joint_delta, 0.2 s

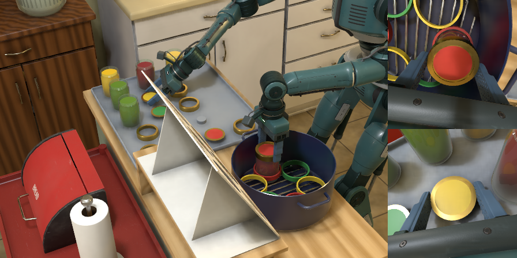R joints 75 15 -96 44 35 -46 -105, 756 -213 22, 74 -23 -63, -29 -96 0, 64. L joints 93 38 -99 58 -85 84 -161, 600 325 110, 3 1 -100, -1 -100 -1, 71. Torso joints 432. Base. Camera 1271 1411 1141, -31 -74 -60, -91 41 -5

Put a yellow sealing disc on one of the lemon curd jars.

R500501500502499499501495 L501502500504500501502487
